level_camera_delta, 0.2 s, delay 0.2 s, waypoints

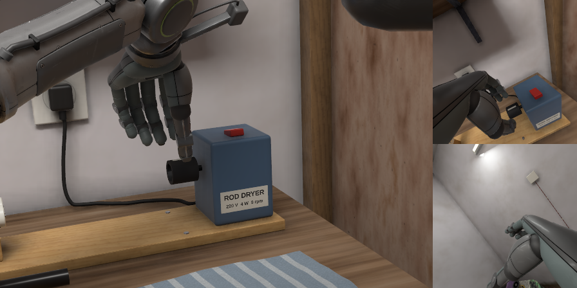R 956 72 542, -19 18 97, 94 -25 23, 114, tips 18 -13 147, 25 124 148, 5 125 149, -15 125 145, -33 123 122. L -65 222 892, 12 98 18, 34 13 -93, 54, tips 18 -20 148, 25 -91 149, 4 -92 149, -15 -92 145, -33 -95 130. Camera 1180, -1 25 97, 100 5 0

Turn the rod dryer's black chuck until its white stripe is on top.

R500500500 L505435445523498516510t500506500i500494500m500495500r500494500l500495500
